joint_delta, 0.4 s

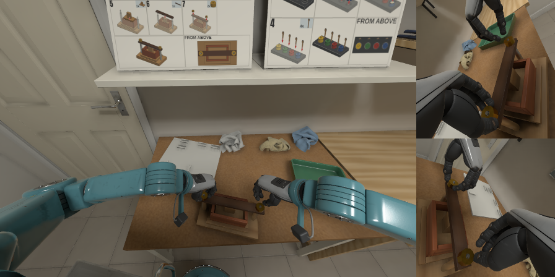R joints 60 55 -74 138 42 -65 41, 368 -124 170, 1 0 -100, 74 67 0, 7, tips 15 36 125, 23 57 125, 6 57 126. L joints 44 40 -64 135 32 -76 35, 356 67 143, 1 0 -100, -72 70 -1, 19, tips 14 -29 124, 24 -61 124, 6 -64 125. Torso joints 324. Base. Head 11 43. Camera 144 15 625, 72 13 -68, 18 -98 0

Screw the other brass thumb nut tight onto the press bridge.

R500500500500501500500526t500485500i500515500m500515500 L500501500500502502498485t498484495i499506498m500509496
